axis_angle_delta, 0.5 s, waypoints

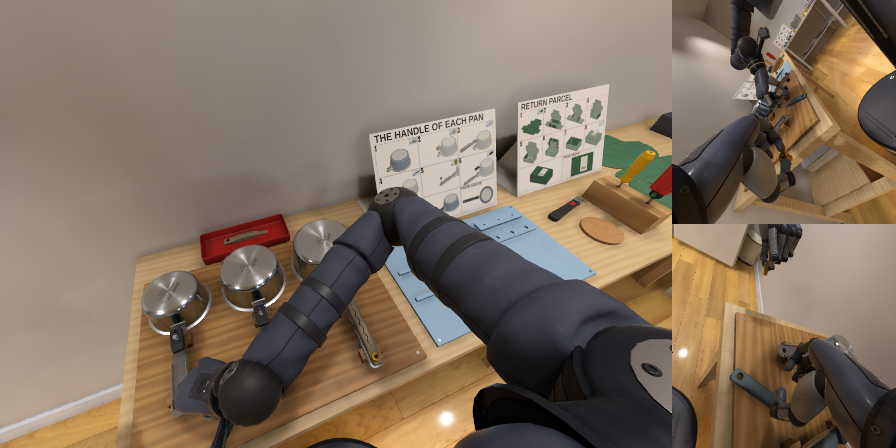R 308 118 834, 7 -2 -100, 57 82 3, 16, tips 17 25 106, 17 68 108, 6 43 74, -10 40 66, -22 39 60. L 299 367 857, 30 -30 -91, 1 95 -31, 5, tips 18 -32 107, 18 -59 108, 7 -45 63, -10 -42 56, -22 -42 50. Base. Head -23 46. Camera 124 -31 1402, 64 -27 -72, -39 -92 0

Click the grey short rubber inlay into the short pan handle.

right position: -0.1 -0.2 -0.5; rotation: -0.21 -0.36 -0.91 0.9; gripper: 1.5; thumb: 0.0 0.0 0.0; index: 0.0 0.0 0.0; middle: 0.0 0.0 0.0; ring: 0.0 0.0 0.0; little: 0.0 0.0 0.0
left position: 0.0 0.0 0.0; gripper: 0.0; thumb: 0.0 -1.2 -0.7; index: 0.2 1.1 -0.7; middle: 0.0 0.0 0.0; ring: 0.0 0.0 0.0; little: 0.0 0.0 0.0
base: 0.0 0.0 0.0
head: -0.1 0.0
